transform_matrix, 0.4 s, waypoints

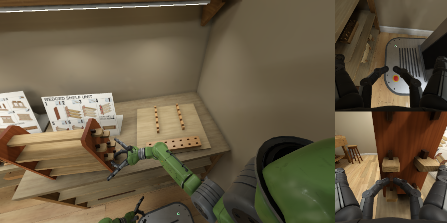R 442 173 902, 20 97 -12, 98 -20 1, 126, tips 19 -102 130, 18 101 130, -18 10 146, -18 -10 146. L 182 92 544, 0 -71 -71, -100 0 0, 126, tips 18 100 131, 18 -101 130, -18 -13 146, -18 12 146. Base. Head -18 48. Camera 106 -24 1559, 64 -21 -74, -31 -95 0
right matrix: 0.013 0.980 0.199 0.442 0.124 -0.199 0.972 0.173 0.992 0.012 -0.124 0.902; gripper: 0.126; thumb: 0.019 -0.102 0.130; index: 0.018 0.101 0.130; middle: -0.018 0.010 0.146; ring: -0.018 -0.010 0.146
left matrix: -0.001 -1.000 -0.001 0.182 -0.707 0.001 -0.707 0.092 0.707 0.000 -0.707 0.544; gripper: 0.126; thumb: 0.018 0.100 0.131; index: 0.018 -0.101 0.130; middle: -0.018 -0.013 0.146; ring: -0.018 0.012 0.146
base: 0.000 0.000 0.000
head: -0.315 0.836

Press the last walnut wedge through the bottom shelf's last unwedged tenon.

right matrix: 0.035 0.980 0.197 0.443 0.208 -0.200 0.958 0.179 0.978 0.007 -0.210 0.892; thumb: 0.019 -0.101 0.130; middle: -0.018 -0.003 0.140; ring: -0.018 0.004 0.140
left thumb: 0.018 0.101 0.131; middle: -0.018 -0.014 0.146; ring: -0.018 0.013 0.146
